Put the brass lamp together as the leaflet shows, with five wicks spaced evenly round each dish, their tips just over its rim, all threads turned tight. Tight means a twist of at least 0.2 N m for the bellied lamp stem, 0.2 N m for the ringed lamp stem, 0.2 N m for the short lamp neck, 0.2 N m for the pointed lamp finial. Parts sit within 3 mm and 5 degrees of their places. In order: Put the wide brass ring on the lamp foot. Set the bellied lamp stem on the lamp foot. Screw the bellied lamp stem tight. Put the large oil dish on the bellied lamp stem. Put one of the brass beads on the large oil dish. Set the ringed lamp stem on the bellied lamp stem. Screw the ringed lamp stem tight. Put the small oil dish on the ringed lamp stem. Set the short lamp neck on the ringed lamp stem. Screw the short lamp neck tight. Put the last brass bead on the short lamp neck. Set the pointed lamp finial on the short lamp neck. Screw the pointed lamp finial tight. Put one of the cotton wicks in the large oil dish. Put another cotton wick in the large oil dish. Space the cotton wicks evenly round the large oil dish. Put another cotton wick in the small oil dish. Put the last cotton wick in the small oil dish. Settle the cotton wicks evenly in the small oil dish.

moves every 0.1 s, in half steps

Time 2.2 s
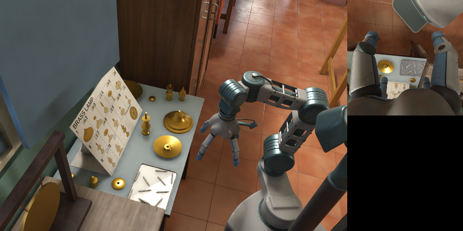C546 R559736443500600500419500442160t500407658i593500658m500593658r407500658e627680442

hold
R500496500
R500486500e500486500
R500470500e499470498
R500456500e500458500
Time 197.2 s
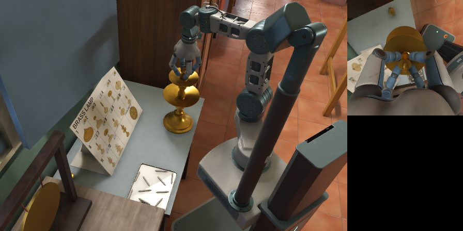C546 R529722532500600500519500402033t500474657i526500657m500526658r473500658e587648491

R500500500500506500500
R500500500500520500500t500504500i495500500m500495500r506500499
R500500500500540500500t500499500i495500500m500494500r506500499
R500500500500572500500t500499500i499500500m500495500r501500500
R502500499500598500500t500503499i496500498m500496498r505500498
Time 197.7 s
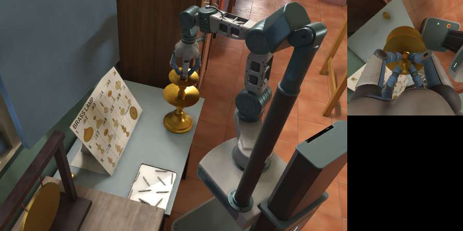C546 R529722532500600500488500401025t500476657i521500658m500520658r478500658e587648490

R500500500500610500500t500510496i487500493m500487493r514500493
R501500502499612498500t500515494i479500489m500479488r523500488
R501500502499612498500t500516492i477500487m500477486r526500485e496500500
R503498501500612500500i478500488
R503498501500612500500m500478487r525500486
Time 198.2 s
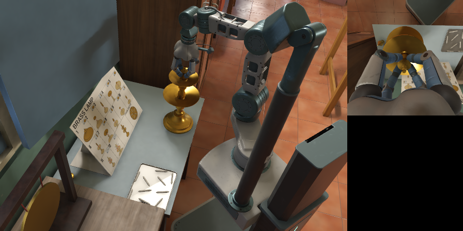C546 R528723532500600500409500459021t500479657i519500657m500518657r479500658e586648489

R503498501498612501500
R504498500498612501500
R504498500500612500500
R504498498499612498500
R505498497499612498500
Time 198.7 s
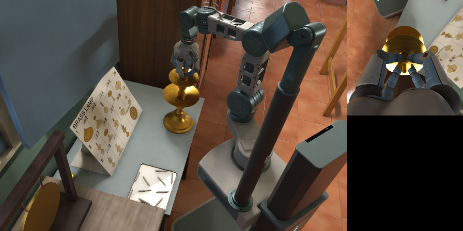C546 R528723533500600500418500558021t500479657i519500657m500518657r479500658e583647486

R505498497498610501500
R505498497500610500500
R504498496499612498500
R504498496497612499500e493500490
R504498496498612501500
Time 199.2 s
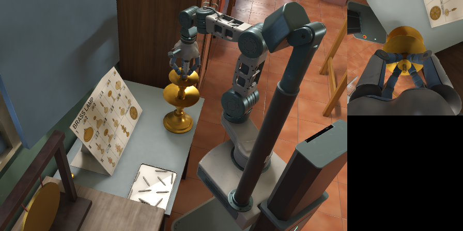C546 R528723533500600500508500600021t500479657i519500657m500518657r479500658e580647483

R504498494500612500500
R502498495500612500500
R502498495500610500500
R502498495499610498500
R500498496499610498500
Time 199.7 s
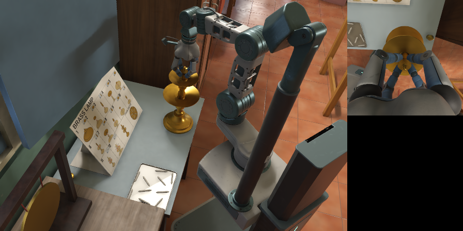C546 R529723533500600500590500543021t500478657i519500657m500518657r479500657e576647479

R499498494500610500500
R499498494500608500500i479501489m499478488r525501486e486500485
R498498496500588500500i479501489m499478488r525501486
R498498496500562500500i479501489m499478488r525501486
R498498496500534500500i479501489m499478488r525501486
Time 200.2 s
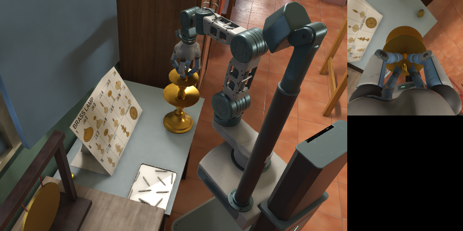C546 R529723533500600500592500460021t500478657i519500657m500518657r479500657e572647475

Ri479501489m499478488r525501486
Ri479501489m499479488r525501486
Ri479501489m499479488r525501486
R500500500500500500500i479501489m498479488r525501486
Ri479501489m498479488r525501486
Ri479501489m498479488r525501486
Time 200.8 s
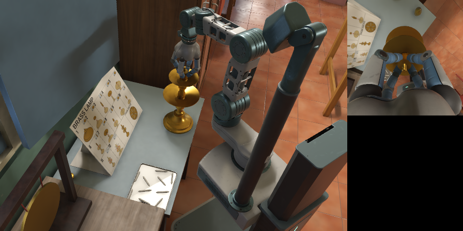C546 R529723533500600500589500454021t500478657i519500657m500518657r479500657e572647475

Ri479501489m498479488r525501486
Rt500513494i482501491m499482490r522501489
R499498498500498500500t500506498i492501497m499492497r509501496
R496498497500494500500t500499500i501500500m500501500r499500500
R496498497500476500500t500497500i503500500m500503500r497500500
R496500497500454500500t500496499i503500499m500503499r496500499
R499500498500426500500
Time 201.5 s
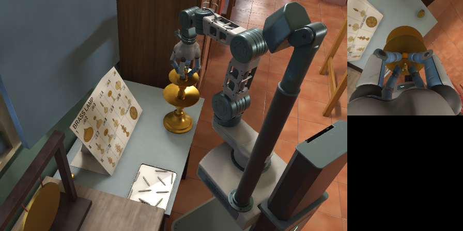C546 R529723532500600500596500471027t500475657i523500657m500522657r476500658e572647476

R500500500500404500500t500501500r498500500
R501500502500392500500t500502500
R500500500500388500500
R500500500500386500500
R500500500500388500500
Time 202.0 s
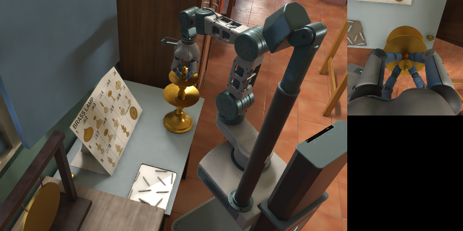C546 R529723532500600500577500563028t500476656i524500657m500523657r474500657e577647479

R500500500498388501500
R500498500498388501500e521500521
R500498500500388500500
R502500499500388500500
R500500500500388500500
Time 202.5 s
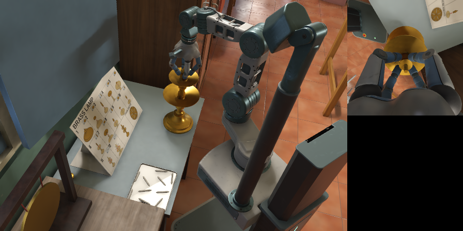C546 R529723532500600500484500599029t500476656i523500657m500523657r474500657e581647484

R500500500500388500500m500499500
R500500500500386500500
R500500500500386500500
R500500500500388500500
R500500500500388500500
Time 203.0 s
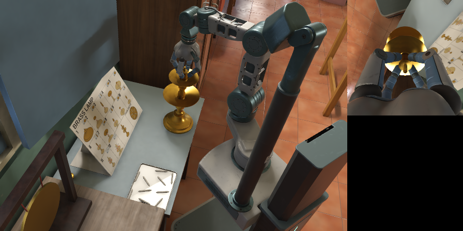C546 R529723532500600500406500535028t500476656i523500657m500523657r474500657e584647487

R500500500500388500500
R500500500500388500500
R500500500500388500500
R502500499500388500500t500499500i502500500m500503500r499500500
R500500500500388500500t500499501i502500501
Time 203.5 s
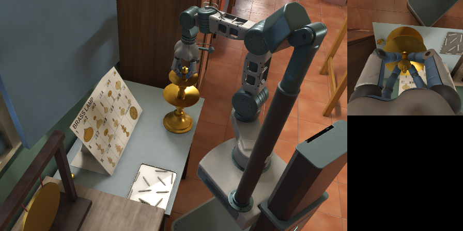C546 R529723532500600500423500436029t500476656i524500657m500523657r474500658e586648489

R500498500500388500500t500498501i502500501
R500500500500388500500i502500501
R500500500500388500500m500501500
R500500500500406500500
R500500500500430500500
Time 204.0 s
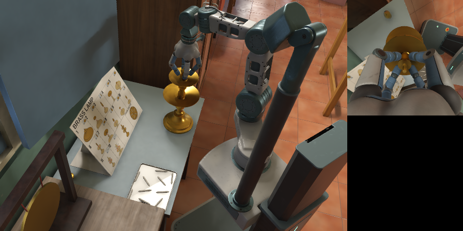C546 R529723532500600499512499401033t500474657i526500658m500526657r473500658e587648491

R500500500501460502500
hold
R500500500500498500500
R500500500
Rt500503500i496500500m500497500r504500500
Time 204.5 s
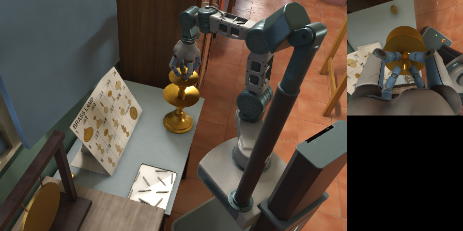C546 R529723532500600500529500404033t500474657i526500658m500526657r473500658e587648491

R502500499500502500500t500505500i495500500m500496500r505500500
R500500500500504500500i495500500m500496500r505500500
R500500500500518500500t500499500i495500500m500496500r505500500
R500500500500536500500t500499500i495500500m500496501r501500500
R500500500500566500500i500500499m500496501
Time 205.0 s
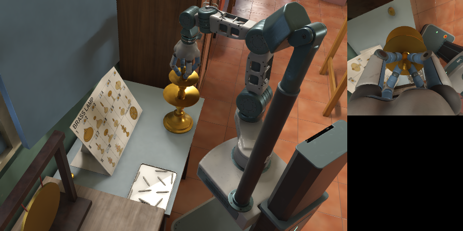C546 R529723532500600500516500401026t500476658i521500658m500521657r478500658e587648491

R500500500500594500500i500500499m500495500r500500499
R500500500500610500500t500505498i491500496m500493496r509500496
R500500500500614500500t500511495i481500492m500484491r519500491
R501500502500614500500t500516492i474500486m500477485r526500486e497500499
R501498502500614500500m500477486r526500486
